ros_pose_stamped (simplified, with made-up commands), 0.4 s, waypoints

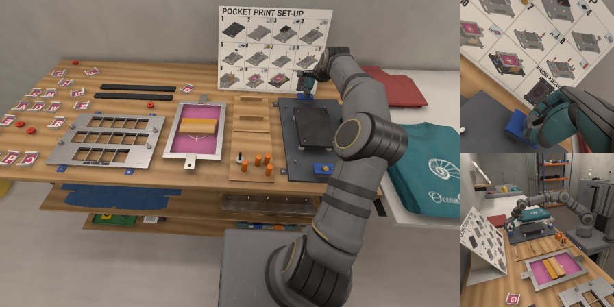R 669 -102 63, 1 3 -100, 99 -17 0, 19, tips 12 22 105, 17 53 106, 3 53 105. Base. Head 3 54. Camera 13 162 543, 58 3 -81, 5 -100 0
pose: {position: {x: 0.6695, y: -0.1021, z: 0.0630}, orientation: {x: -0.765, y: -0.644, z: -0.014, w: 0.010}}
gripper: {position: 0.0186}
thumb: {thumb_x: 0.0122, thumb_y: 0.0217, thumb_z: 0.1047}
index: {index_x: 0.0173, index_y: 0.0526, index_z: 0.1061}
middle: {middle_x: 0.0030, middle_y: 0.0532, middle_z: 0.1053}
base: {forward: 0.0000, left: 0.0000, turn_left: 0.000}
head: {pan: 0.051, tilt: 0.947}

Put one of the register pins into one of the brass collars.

pose: {position: {x: 0.6692, y: -0.1019, z: 0.0619}, orientation: {x: -0.766, y: -0.643, z: -0.013, w: 0.011}}
gripper: {position: 0.0246}
thumb: {thumb_x: 0.0121, thumb_y: 0.0183, thumb_z: 0.1047}
index: {index_x: 0.0177, index_y: 0.0559, index_z: 0.1061}
middle: {middle_x: 0.0031, middle_y: 0.0568, middle_z: 0.1052}
base: {forward: 0.0001, left: 0.0000, turn_left: 0.000}
